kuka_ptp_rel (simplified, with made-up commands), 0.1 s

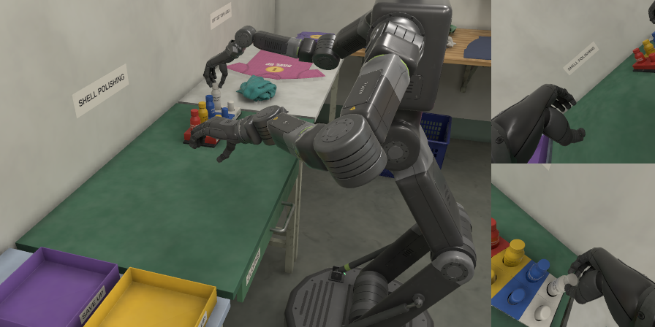R joints 45 29 -20 60 37 -58 -4, 648 -362 916, 8 -1 -100, 99 8 8, 19, tips 14 30 124, 21 64 125, 4 64 125, -12 60 122, -27 61 109. L joints 22 76 -52 130 -8 -38 80, 425 255 981, 47 -12 -87, -85 22 -49, 51, tips 15 -14 124, 21 -80 126, 4 -79 126, -12 -80 121, -28 -82 109. Torso joints 381. Base. Camera 11 1246 1553, 27 -83 -50, -95 -30 -1

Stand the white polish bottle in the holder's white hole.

R: PTP_REL {A1 -0.17, A2 -0.10, A3 -0.01, A4 -0.29, A5 0.00, A6 0.41, A7 -0.14}
R: GRIP(4.2)
L: GRIP(50.8)
